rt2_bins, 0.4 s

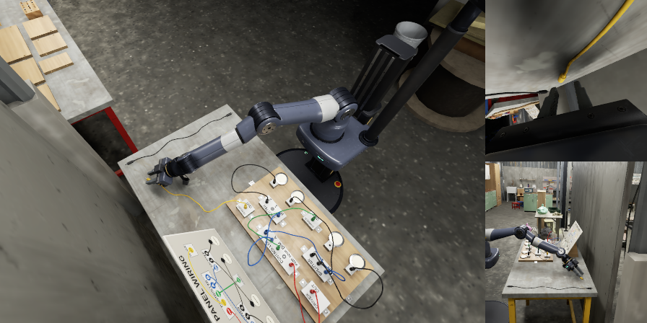R 858 -275 35, 67 -48 -57, 58 82 0, 33. Base. Camera 841 326 1008, -32 -39 -87, -80 60 3

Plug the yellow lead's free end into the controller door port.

0 130 126 115 128 128 128 182 128 128 128
